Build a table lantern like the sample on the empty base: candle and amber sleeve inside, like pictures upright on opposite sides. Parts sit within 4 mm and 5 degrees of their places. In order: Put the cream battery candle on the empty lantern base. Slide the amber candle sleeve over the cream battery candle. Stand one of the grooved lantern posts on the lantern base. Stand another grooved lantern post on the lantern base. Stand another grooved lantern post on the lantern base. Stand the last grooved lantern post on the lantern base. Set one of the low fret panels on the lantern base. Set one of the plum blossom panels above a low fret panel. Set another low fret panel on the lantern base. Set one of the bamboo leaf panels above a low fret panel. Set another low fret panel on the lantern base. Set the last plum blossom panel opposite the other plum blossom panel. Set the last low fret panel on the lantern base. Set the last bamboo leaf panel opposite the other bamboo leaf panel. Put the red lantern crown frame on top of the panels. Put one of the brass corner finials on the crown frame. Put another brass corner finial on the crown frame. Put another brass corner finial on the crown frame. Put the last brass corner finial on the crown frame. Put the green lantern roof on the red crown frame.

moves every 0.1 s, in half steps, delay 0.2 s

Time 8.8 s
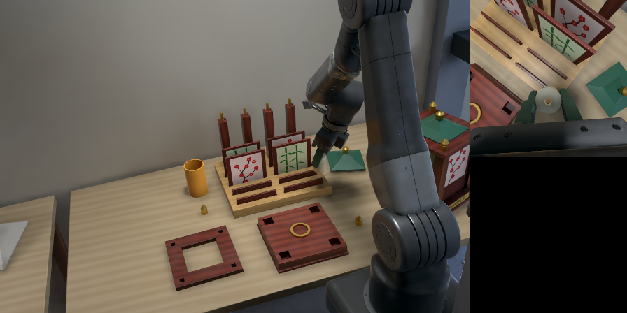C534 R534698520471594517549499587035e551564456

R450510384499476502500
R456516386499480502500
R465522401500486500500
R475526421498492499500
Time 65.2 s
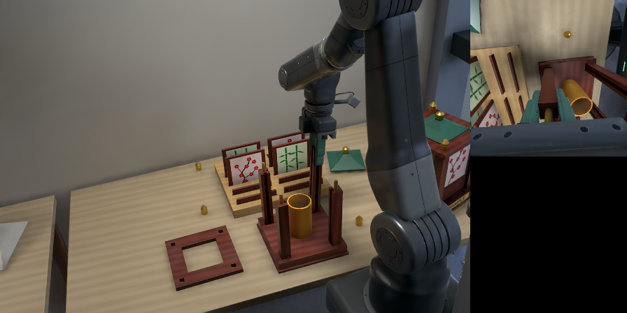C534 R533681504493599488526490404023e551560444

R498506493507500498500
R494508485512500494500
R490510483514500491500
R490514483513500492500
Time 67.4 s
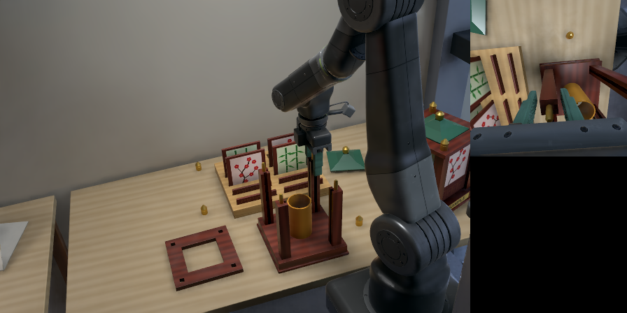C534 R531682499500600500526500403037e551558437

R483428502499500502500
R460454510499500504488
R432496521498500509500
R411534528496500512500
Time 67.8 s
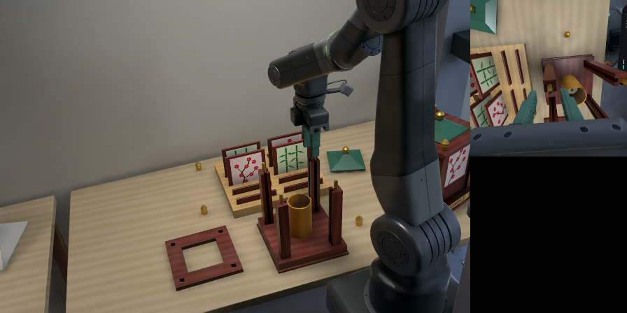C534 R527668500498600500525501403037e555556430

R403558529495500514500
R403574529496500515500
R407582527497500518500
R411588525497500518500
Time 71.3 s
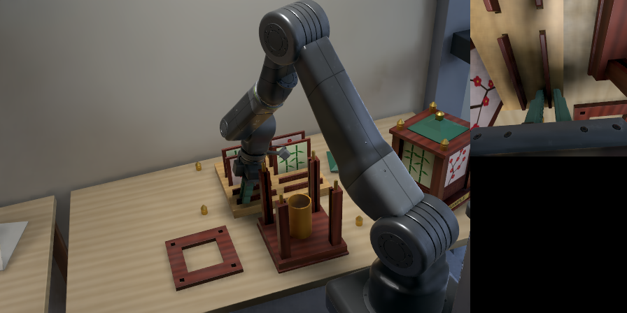C534 R484716513475597493526500403005e519582468

R501496498
R501482498
R501468498
R502454497
R501450498
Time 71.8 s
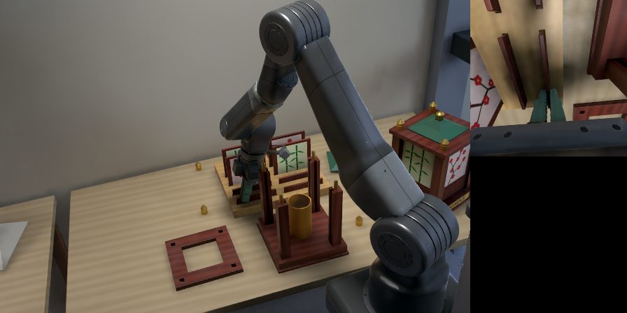C534 R484713513475597493526500403005e521580467

R501466498
hold
hold
hold
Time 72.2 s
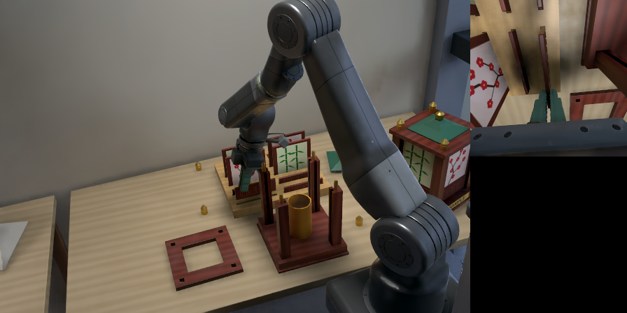C534 R484706512475597493526500403005e523576463

hold
R510476493
R519448484
R531420473
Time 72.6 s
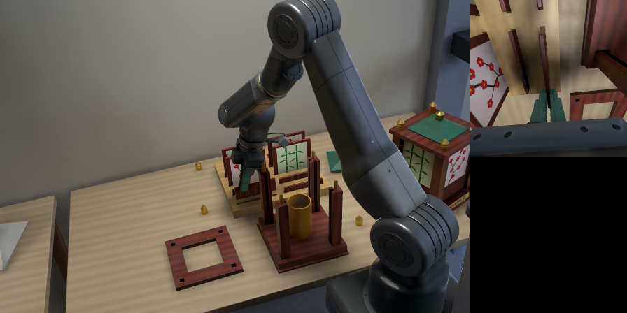C534 R484704512476597493526500403005e524575462

R539402465
R545394461
R547392458
R548394456
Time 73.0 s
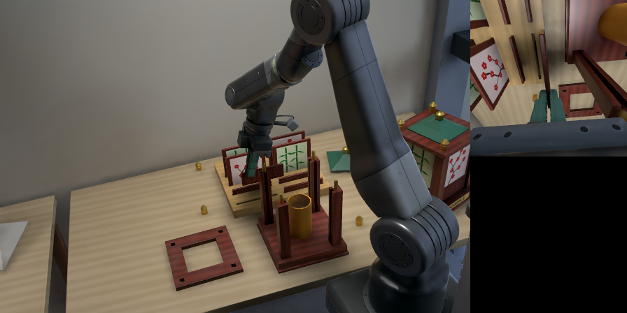C534 R492685505475597494526500403005e537564448

R549400455
R544414458
R539436465
R529472475
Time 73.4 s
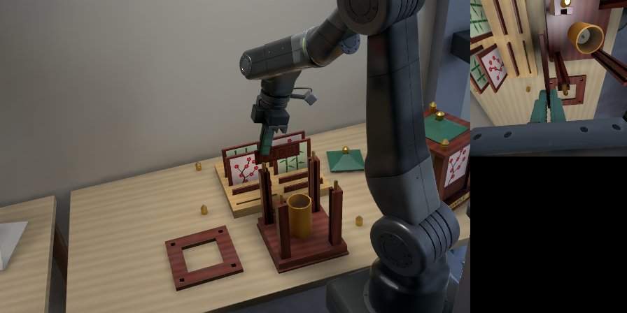C534 R502664496475597494526500403005e552557430

R519504484
R509526492
R502532497
R501530498
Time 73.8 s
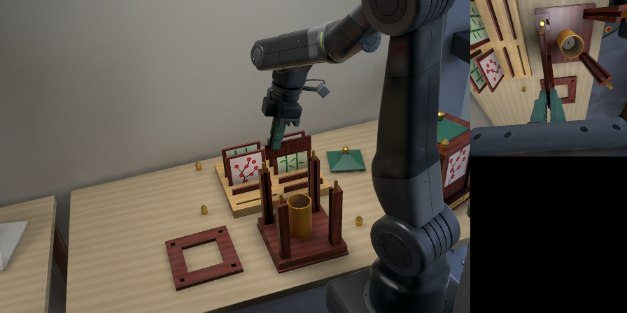C534 R507662493475597493526500403005e556556426

R500524500
R500520500
R501516498
R501508498
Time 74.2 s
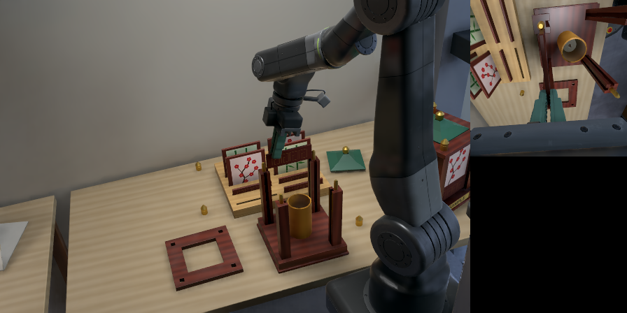C534 R507668493475597493526500403005e554556429

hold
hold
R501522498
R501546498
R500568500
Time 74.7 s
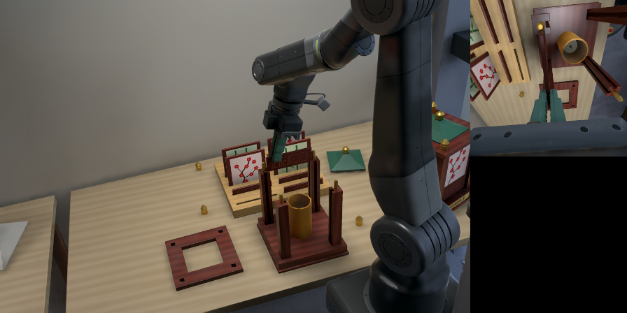C534 R507670493475597493526500403005e552557431

R502580501
R502588501
R501588498
R501584498
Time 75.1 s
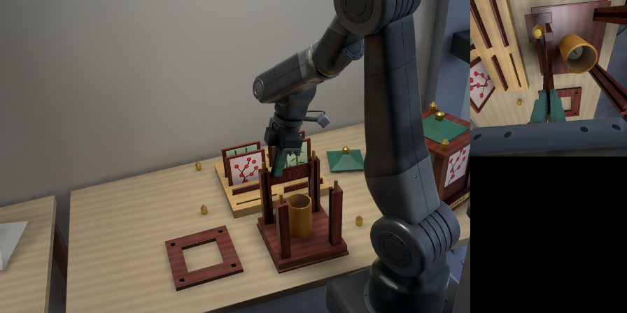C534 R507686493475597493526500403005e544560441

R501578498
R500564500
R503548500502500501500
R503530500
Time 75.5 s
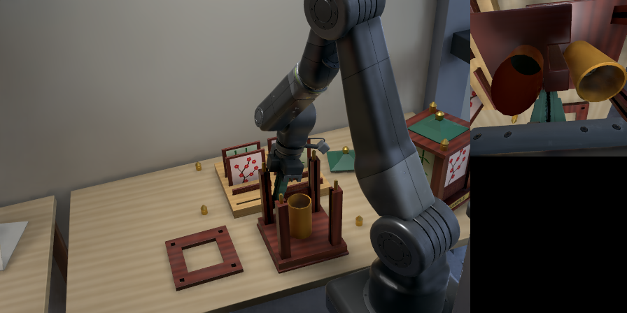C534 R506704493476597493526500403005e535567453

R501520498
hold
R501502498
hold
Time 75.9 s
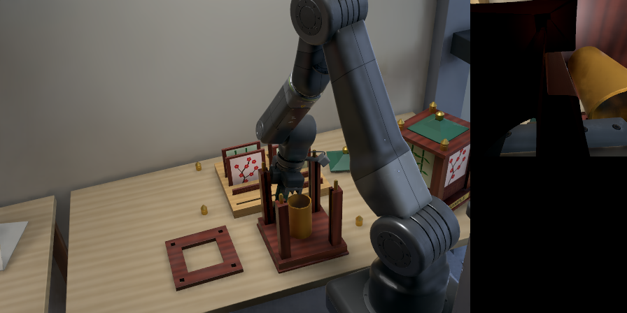C534 R506710493475597494526500403005e533569457

hold
R501500498500500500515
hold
hold
hold
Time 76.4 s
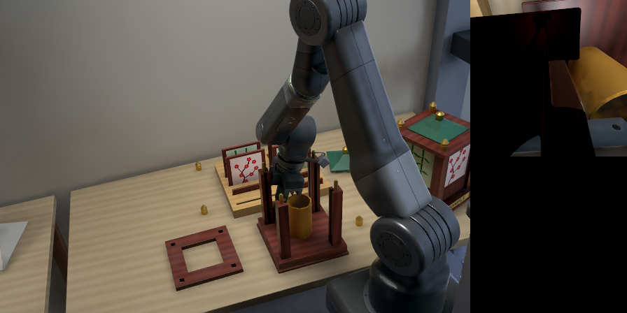C534 R506710493475597494526500403017e533569457

R501488498
R501470498
R504448511
R511430536501500496500
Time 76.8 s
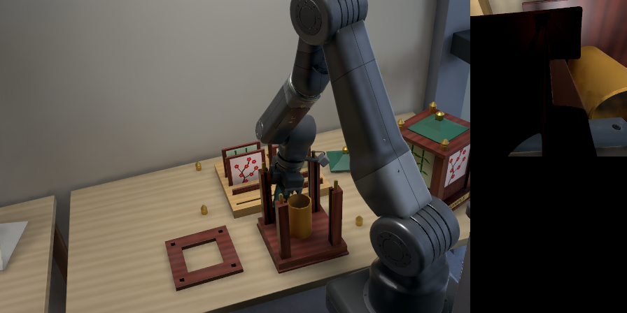C534 R506707493475597494526500403020e534568455

R509426564502502491506
R499434587504502485500
R484446601503500482500
R470456605503500482500
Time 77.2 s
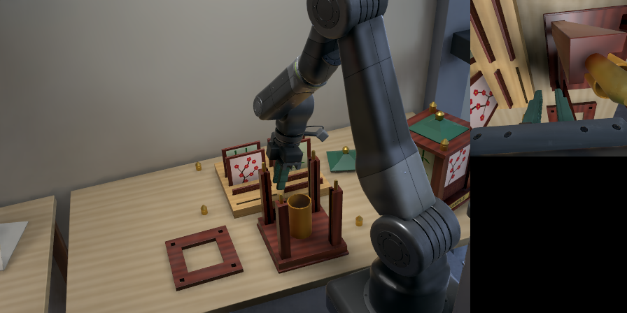C534 R507693506481598495525500403020e539565451

R456466605506500482500
R442476597506500482500
R435492579505500486500
R438510559504500491500
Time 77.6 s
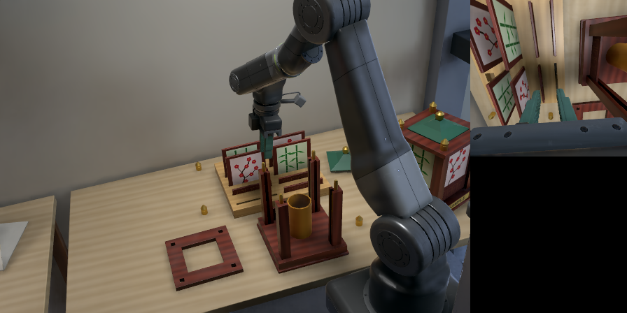C534 R498685528494600498525500403026e531571460

R455522533503500492500
R475526514
R490520503
R498510499
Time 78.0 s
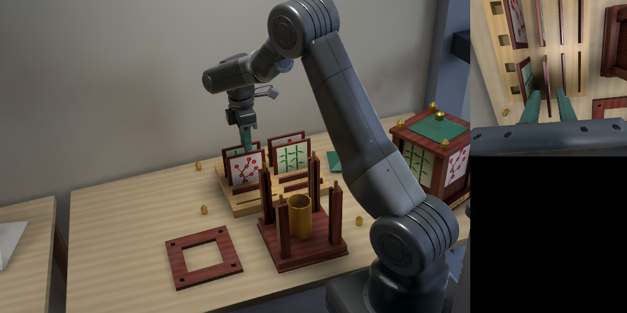C534 R487689537501600500525500403026e522579467

hold
hold
hold
R501518498
R501538498
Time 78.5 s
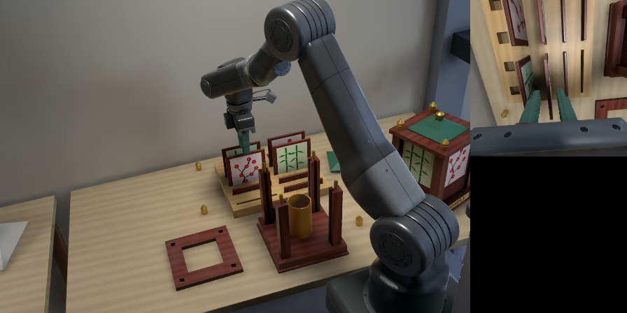C534 R487690537500600500525500403026e522580468

R501542498
R501532498
R502516497
hold
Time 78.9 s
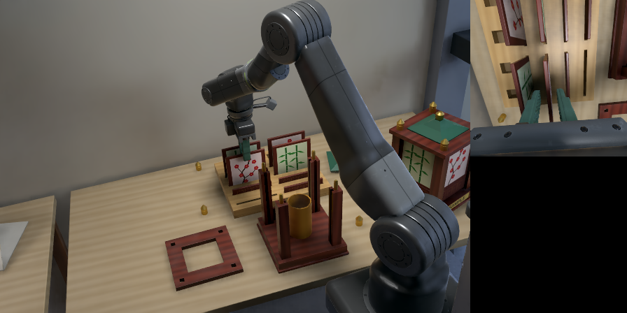C534 R487698537500600500525500403026e519583471

hold
R501498498500500500474
hold
hold
hold
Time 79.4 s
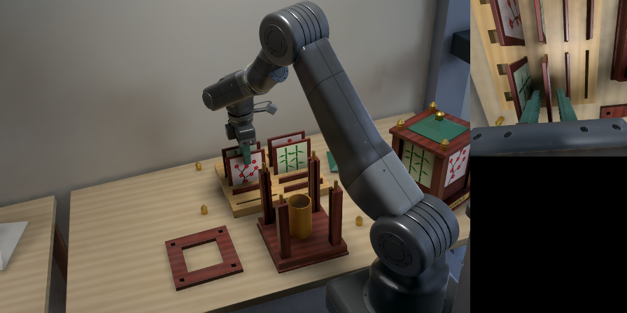C534 R487699536500600500525500403026e519583471

R503498500
hold
R501496498
R501482498
R501466498
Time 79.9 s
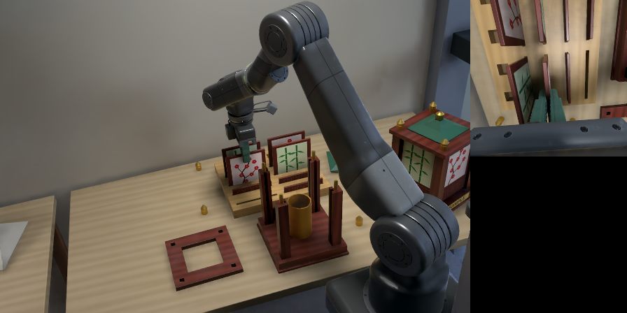C534 R487699537500600500525500403005e519583471

R501454498
R501450498
R503466500
hold
